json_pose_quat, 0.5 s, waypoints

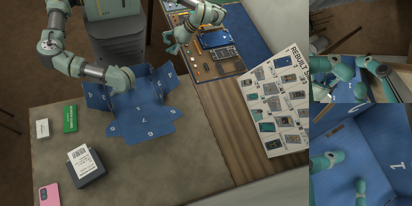R 464 -52 873, -39 0 -92, -49 85 20, 100, tips 0 -37 144, 84 48 139, -35 21 144. L 361 213 947, 0 -53 -85, -18 83 -52, 9, tips 0 0 146, 16 -9 108, -16 -9 108. Base. Camera 963 -97 1769, -38 18 -91, 28 96 7
{"right": {"position": [0.464, -0.052, 0.873], "rotation": [0.193, 0.269, -0.942, -0.053], "gripper": 0.100, "thumb": [0.000, -0.037, 0.144], "index": [0.084, 0.048, 0.139], "middle": [-0.035, 0.021, 0.144]}, "left": {"position": [0.361, 0.213, 0.947], "rotation": [0.026, 0.085, -0.957, 0.275], "gripper": 0.009, "thumb": [0.000, 0.000, 0.146], "index": [0.016, -0.009, 0.108], "middle": [-0.016, -0.009, 0.108]}, "base": [0.000, 0.000, 0.000]}

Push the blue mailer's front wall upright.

{"right": {"position": [0.462, -0.054, 0.867], "rotation": [0.200, 0.268, -0.941, -0.049], "gripper": 0.102, "thumb": [0.000, -0.038, 0.144], "middle": [-0.037, 0.017, 0.146]}, "left": {"position": [0.340, 0.121, 0.917], "rotation": [0.049, 0.220, -0.951, 0.213], "thumb": [0.000, -0.001, 0.146], "middle": [-0.017, -0.010, 0.109]}}
